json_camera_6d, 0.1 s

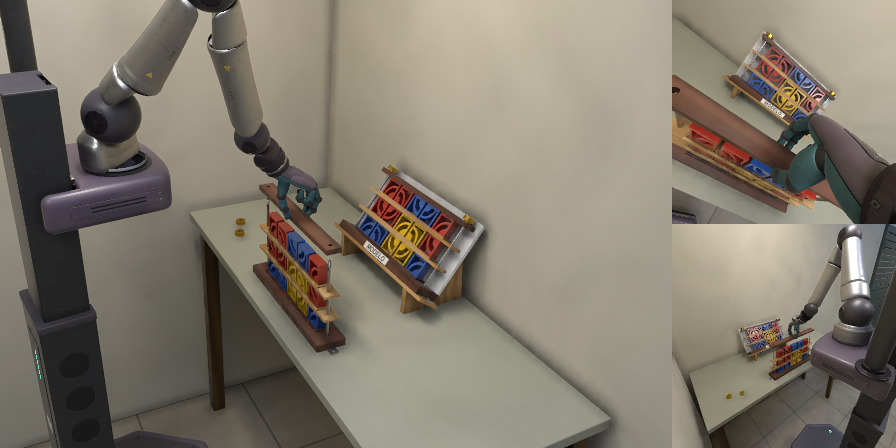R -91 -27 1596, -3 89 45, 89 -18 42, 32, tips 15 23 124, 23 70 126, 6 70 125, -10 43 56, -22 41 51. Base. Camera 960, 4 -89 -45
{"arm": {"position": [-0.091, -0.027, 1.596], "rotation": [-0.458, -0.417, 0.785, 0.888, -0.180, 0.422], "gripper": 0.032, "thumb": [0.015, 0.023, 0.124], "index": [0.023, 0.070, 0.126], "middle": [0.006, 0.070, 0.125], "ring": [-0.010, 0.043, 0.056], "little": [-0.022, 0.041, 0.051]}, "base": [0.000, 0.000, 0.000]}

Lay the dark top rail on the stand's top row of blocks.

{"arm": {"position": [-0.091, -0.024, 1.595], "rotation": [-0.455, -0.418, 0.786, 0.890, -0.178, 0.421], "gripper": 0.017, "thumb": [0.017, 0.047, 0.117], "index": [0.022, 0.057, 0.122], "middle": [0.006, 0.058, 0.121], "ring": [-0.010, 0.043, 0.056], "little": [-0.021, 0.041, 0.052]}, "base": [0.000, 0.000, 0.000]}
